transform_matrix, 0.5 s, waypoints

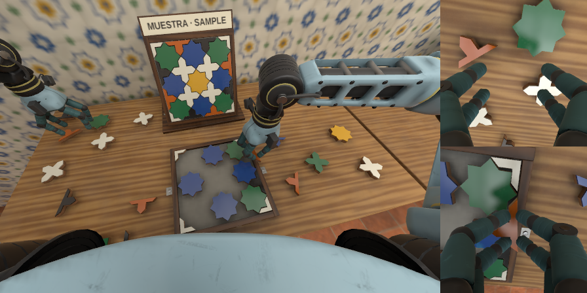R 346 -98 67, 0 0 -100, 34 -94 0, 5, tips 19 -11 130, 19 10 131, -19 11 130, -19 -10 130. L 446 483 66, -1 0 -100, 31 -95 0, 62, tips 19 39 131, 19 -39 131, -19 -39 131, -19 39 131. Base. Head 0 57. Camera 122 3 439, 54 0 -84, 0 -100 0
right matrix: 0.939 0.343 0.001 0.346 0.343 -0.939 -0.003 -0.098 0.000 0.004 -1.000 0.067; gripper: 0.005; thumb: 0.019 -0.011 0.130; index: 0.019 0.010 0.131; middle: -0.019 0.011 0.130; ring: -0.019 -0.010 0.130
left matrix: 0.950 0.312 -0.006 0.446 0.312 -0.950 0.000 0.483 -0.006 -0.002 -1.000 0.066; gripper: 0.062; thumb: 0.019 0.039 0.131; index: 0.019 -0.039 0.131; middle: -0.019 -0.039 0.131; ring: -0.019 0.039 0.131
base: 0.000 0.000 0.000
head: -0.001 1.000

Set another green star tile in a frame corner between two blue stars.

right matrix: 0.939 0.343 0.001 0.347 0.343 -0.939 -0.003 -0.098 0.000 0.003 -1.000 0.067; gripper: 0.000; thumb: 0.019 -0.003 0.127; index: 0.019 -0.003 0.125; middle: -0.019 -0.001 0.125; ring: -0.019 0.001 0.125
left matrix: 0.950 0.312 -0.005 0.446 0.312 -0.950 0.001 0.483 -0.004 -0.003 -1.000 0.066; thumb: 0.019 0.040 0.131
base: 0.012 0.046 -0.121
head: -0.004 1.000
